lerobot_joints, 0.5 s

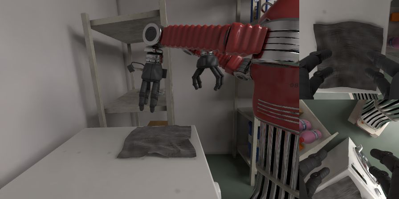R joints 140 45 -100 127 -56 90 136, 362 -158 1007, 0 -1 -100, -54 84 -1, 76, tips 18 -46 146, 18 46 147, -18 46 147, -18 -46 147. L joints 114 -2 -86 46 -87 92 -64, 683 -35 992, 19 -8 -98, -37 -93 0, 61, tips 18 39 147, 18 -38 147, -18 -38 147, -18 38 147. Torso joints 295. Camera 790 500 1130, -20 -96 -21, -97 22 -9
{"right_j1.pos": 139.6, "right_j2.pos": 45.2, "right_j3.pos": -99.7, "right_j4.pos": 126.8, "right_j5.pos": -56.3, "right_j6.pos": 89.5, "right_j7.pos": 136.0, "right_grip.pos": 60, "right_thumb_x.pos": 18.4, "right_thumb_y.pos": -46.3, "right_thumb_z.pos": 146.5, "right_index_x.pos": 18.4, "right_index_y.pos": 45.8, "right_index_z.pos": 146.9, "right_middle_x.pos": -18.4, "right_middle_y.pos": 45.7, "right_middle_z.pos": 146.9, "right_ring_x.pos": -18.4, "right_ring_y.pos": -46.3, "right_ring_z.pos": 146.8, "left_j1.pos": 113.8, "left_j2.pos": -1.5, "left_j3.pos": -86.2, "left_j4.pos": 45.9, "left_j5.pos": -87.4, "left_j6.pos": 91.7, "left_j7.pos": -63.6, "left_grip.pos": 49, "left_thumb_x.pos": 18.4, "left_thumb_y.pos": 38.8, "left_thumb_z.pos": 146.8, "left_index_x.pos": 18.4, "left_index_y.pos": -38.4, "left_index_z.pos": 146.9, "left_middle_x.pos": -18.4, "left_middle_y.pos": -38.4, "left_middle_z.pos": 146.9, "left_ring_x.pos": -18.4, "left_ring_y.pos": 38.5, "left_ring_z.pos": 146.8, "t1.pos": 295.0}

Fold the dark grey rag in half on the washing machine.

{"right_j1.pos": 139.6, "right_j2.pos": 45.2, "right_j3.pos": -99.7, "right_j4.pos": 126.8, "right_j5.pos": -56.3, "right_j6.pos": 89.5, "right_j7.pos": 136.0, "right_grip.pos": 60, "right_thumb_x.pos": 18.4, "right_thumb_y.pos": -46.4, "right_thumb_z.pos": 146.5, "right_index_x.pos": 18.4, "right_index_y.pos": 45.7, "right_index_z.pos": 146.9, "right_middle_x.pos": -18.4, "right_middle_y.pos": 45.9, "right_middle_z.pos": 146.6, "right_ring_x.pos": -18.4, "right_ring_y.pos": -45.9, "right_ring_z.pos": 146.8, "left_j1.pos": 107.9, "left_j2.pos": -2.5, "left_j3.pos": -88.5, "left_j4.pos": 44.7, "left_j5.pos": -86.5, "left_j6.pos": 93.8, "left_j7.pos": -64.2, "left_grip.pos": 49, "left_thumb_x.pos": 18.4, "left_thumb_y.pos": 38.8, "left_thumb_z.pos": 146.9, "left_index_x.pos": 18.4, "left_index_y.pos": -38.8, "left_index_z.pos": 146.9, "left_middle_x.pos": -18.4, "left_middle_y.pos": -38.8, "left_middle_z.pos": 146.9, "left_ring_x.pos": -18.4, "left_ring_y.pos": 38.8, "left_ring_z.pos": 146.9, "t1.pos": 295.0}
